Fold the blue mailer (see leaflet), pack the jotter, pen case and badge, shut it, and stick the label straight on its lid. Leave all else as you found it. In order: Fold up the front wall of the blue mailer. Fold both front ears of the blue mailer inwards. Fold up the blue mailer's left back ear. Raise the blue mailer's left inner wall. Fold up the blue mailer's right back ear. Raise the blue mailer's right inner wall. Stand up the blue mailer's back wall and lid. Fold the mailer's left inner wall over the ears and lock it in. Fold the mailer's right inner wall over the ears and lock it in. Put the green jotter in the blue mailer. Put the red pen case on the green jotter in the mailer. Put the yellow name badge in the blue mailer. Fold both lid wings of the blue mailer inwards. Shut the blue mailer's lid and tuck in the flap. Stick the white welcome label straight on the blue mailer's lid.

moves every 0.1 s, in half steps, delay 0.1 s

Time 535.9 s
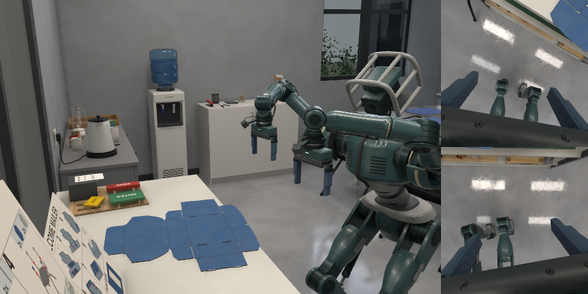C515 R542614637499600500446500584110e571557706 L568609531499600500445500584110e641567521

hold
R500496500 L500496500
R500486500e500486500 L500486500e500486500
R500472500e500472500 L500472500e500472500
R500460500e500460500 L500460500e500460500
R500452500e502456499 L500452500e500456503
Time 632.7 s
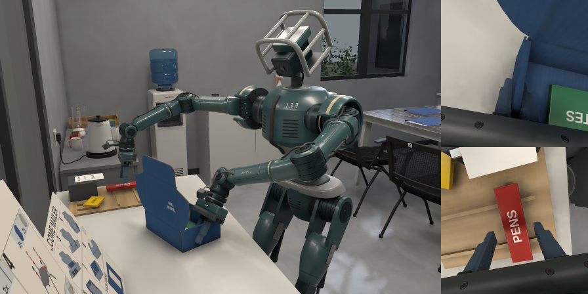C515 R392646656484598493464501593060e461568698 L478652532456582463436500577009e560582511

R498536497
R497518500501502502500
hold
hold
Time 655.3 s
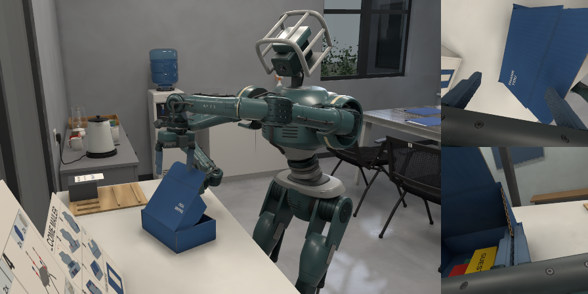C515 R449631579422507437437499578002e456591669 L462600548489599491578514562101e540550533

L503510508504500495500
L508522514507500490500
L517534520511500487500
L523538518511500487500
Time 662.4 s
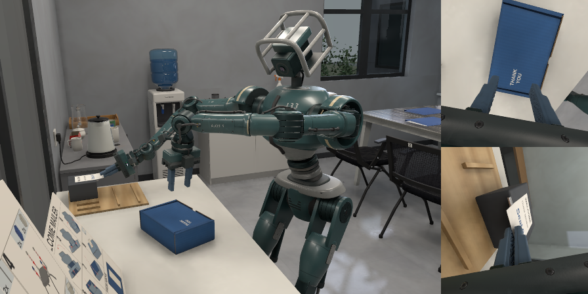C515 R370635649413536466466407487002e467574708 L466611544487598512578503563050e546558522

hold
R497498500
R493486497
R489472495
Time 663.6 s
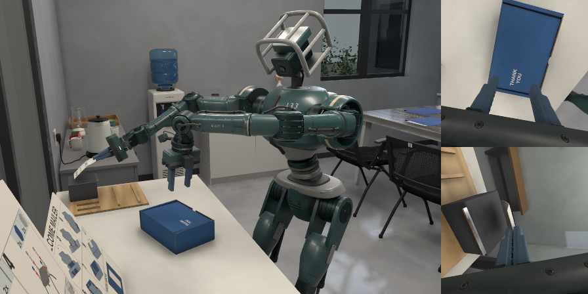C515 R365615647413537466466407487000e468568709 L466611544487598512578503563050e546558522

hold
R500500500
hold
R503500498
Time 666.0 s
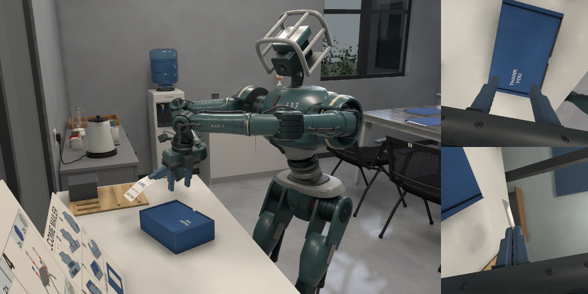C515 R439619583422530445476405483000e453574674 L466612544487599512578503563050e546558522

R584506428497492502500
R584506428498492501500
R583504431
R578508434e519526396
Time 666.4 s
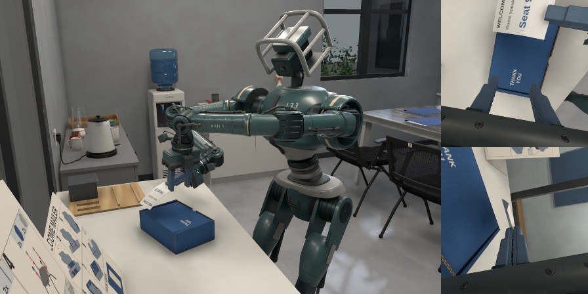C515 R456620568425528440478404483000e454579653 L466612544487599512578503563050e546558522

R550528457
R518548484
R506556505
R511552512
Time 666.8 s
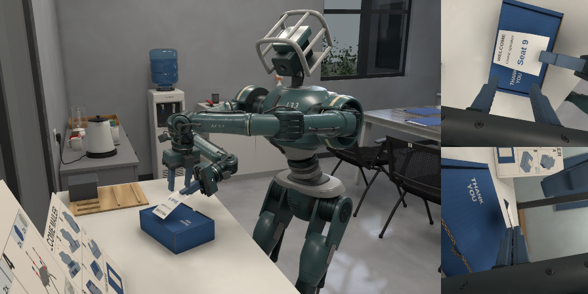C515 R465626561425528440478404483000e457586644 L466612544487598512578503563050e546558522

R513542511
R509534506e505516494
R505524504
R501516502
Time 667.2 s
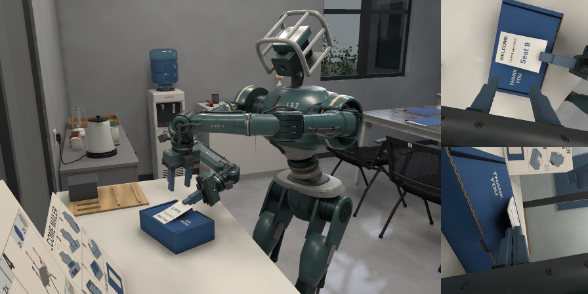C515 R467635563425528440479404483000e458590643 L466612544487598512578503563050e546558522

hold
hold
hold
hold
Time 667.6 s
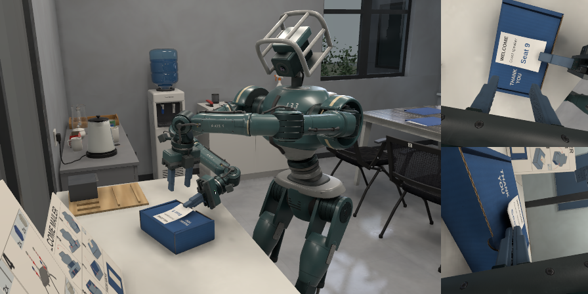C515 R467636563425528440479404483000e458591643 L466611544487598512578503563050e546558522

hold
R498498501
hold
hold
hold
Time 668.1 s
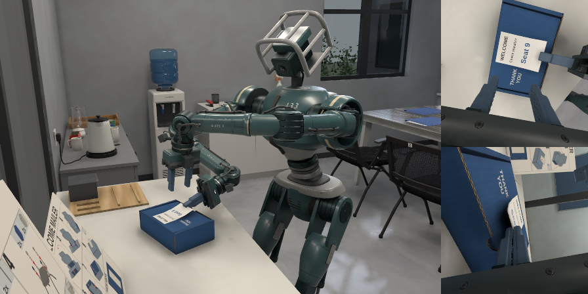C515 R467636563425528440479404483000e458590643 L466612544487598512578503563050e546558522

R501500502 L489520508
R502500503 L477544519502500499500
R503502505 L465570530
R505502504 L457584533503500498500
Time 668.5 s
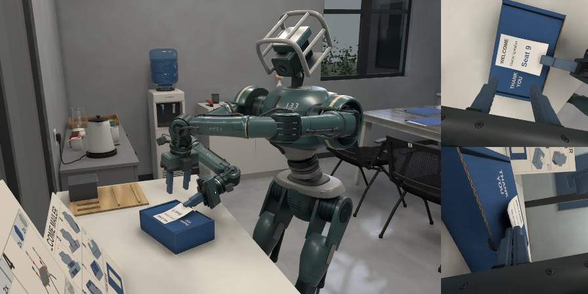C515 R467636563425528440479404483000e458591643 L463617546488598512578502563050e542563526

R504500502 L462596530e460554553
L473598521502500499500e469552546
L487572509e485538528
L495544503500500500500e492524516
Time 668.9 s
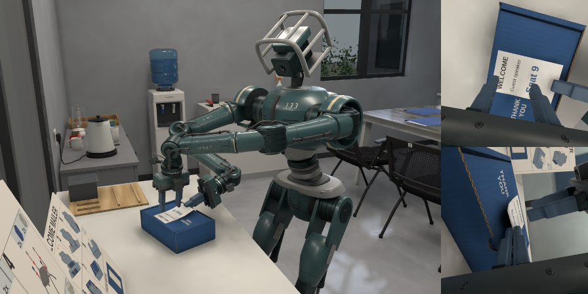C515 R468636564425528440478404483000e458591643 L456637551490598514578500562050e536573536

L500520500
R500496500498500501512 L499518498498500501497
R502490499 L499516498495498506500
R503494500 L500516500493498510500
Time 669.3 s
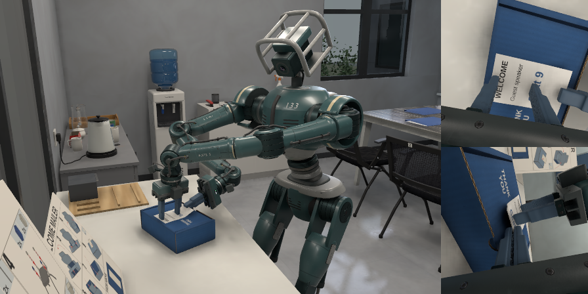C515 R467636564425528440478404482010e458591643 L456639551489598513578501562047e536574536

R503496500 L503516500496498505500
R504498502 L503514500503500498500
R507500507
R518500514
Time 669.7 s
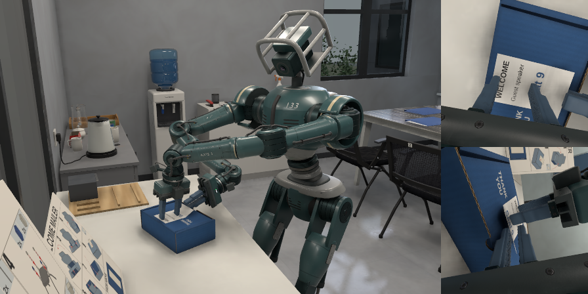C515 R468635564425527440479404483012e458591643 L456640551486598512578503563047e536574535

R531498522 L501514502
R529496531 L504512502
R499492547e488488531 L506498505
R465486564e476468566 L513486511500500497500
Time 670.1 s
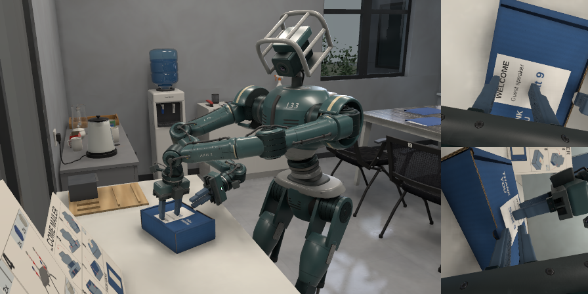C515 R474634569425528440479404483012e458592645 L456640551486598512578503563047e537574534

R446480573e473458593 L518488514502500496500
R446482576e481468612 L520500515504502495500
R443482575e493474625 L514516510504502495500
R443482575500500500528e506474629 L505520504502500499500
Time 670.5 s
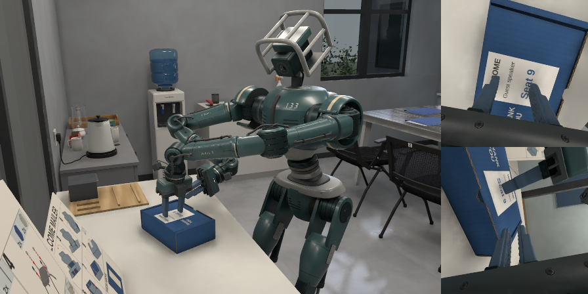C515 R463631584425528440478404482012e454585667 L459639554489598514578500562047e538573532

R443482575e518474632 L501514502495498506500
R445484574 L501512502491498509500
R442482573 L506496505497500502500
R445482571e552470620 L511484509502500496500
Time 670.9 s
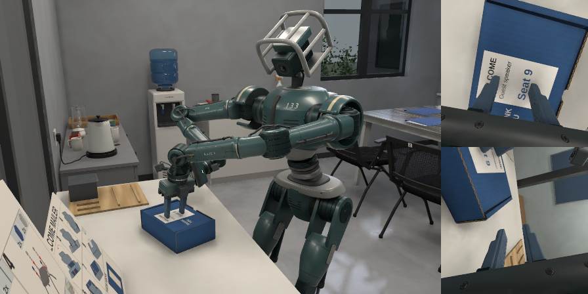C515 R452627600425528440478404483035e460578694 L460640554485598510577505563047e539572530

R457486557e550482594 L518488514505500494500
R470490544501500502500e540486563 L520502515505502494500
R483494522 L514518510
L504522502
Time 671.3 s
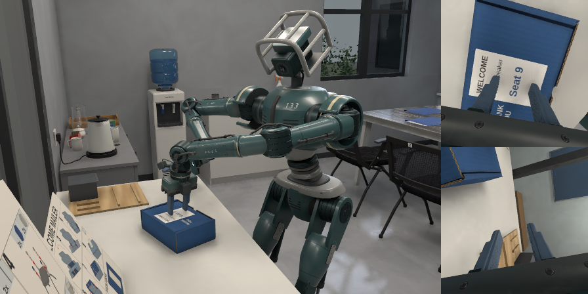C515 R444624611425528440478404482040e468575709 L463639557489599513578500563047e540572529

L500516500496498505500
L500510500493498510500
L500488497
L501462494498500501523
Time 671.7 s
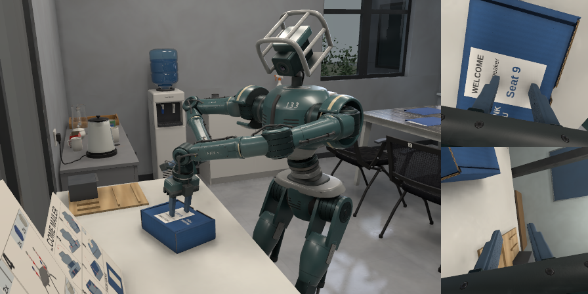C515 R443624611425528440479404482040e468575709 L463640557485598510577506563047e541571528

Re499500498 L499428481502500499500e507458490
L503410466e512448486
L503404449502500499500
L504410443502500496500
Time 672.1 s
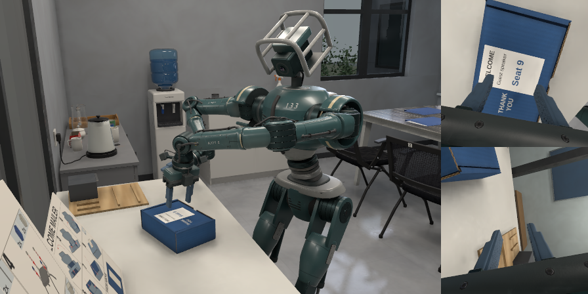C515 R443625611425528440478404482040e468575709 L464625552485598510577505563070e544562525

L501430450
L500454466
L500478483
L501490494
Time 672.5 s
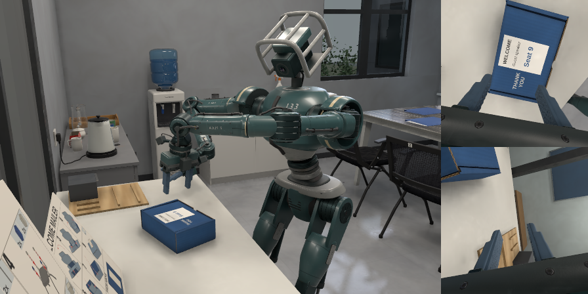C515 R443624611425528440479404482040e468575709 L464612543487598511577503563070e545558524

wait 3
L500502500
hold
L500504500
hold
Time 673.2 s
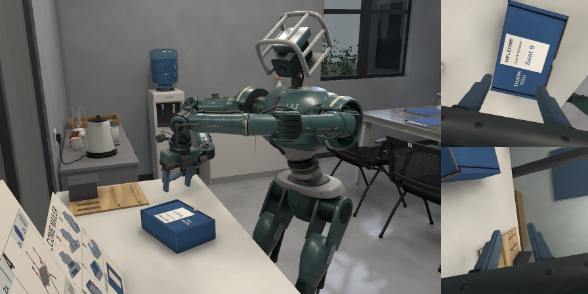C515 R443624611425528440478404482040e468575709 L464612543487598511577503563070e545558524

hold
hold
hold
hold
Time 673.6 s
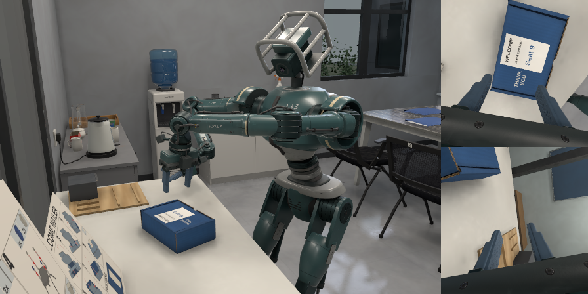C515 R443624611425528440478404482040e468575709 L464612543487598511577503563070e545558524

hold
hold
hold
hold
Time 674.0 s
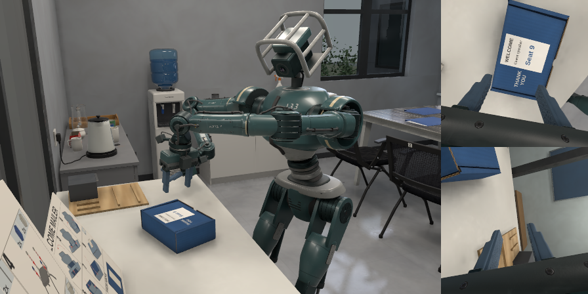C515 R443624611425528440478404482040e468575709 L464612543487598511577503563070e545558524

hold
hold
hold
hold
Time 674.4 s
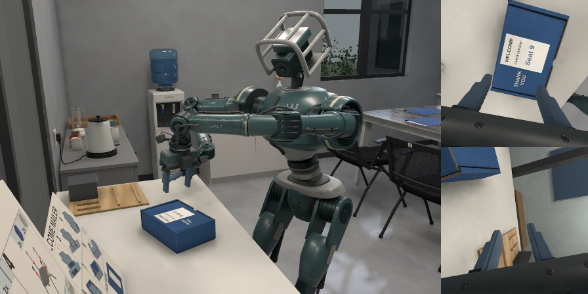C515 R443624611425528440478404482040e468575709 L464612543487598511577503563070e545558524

done
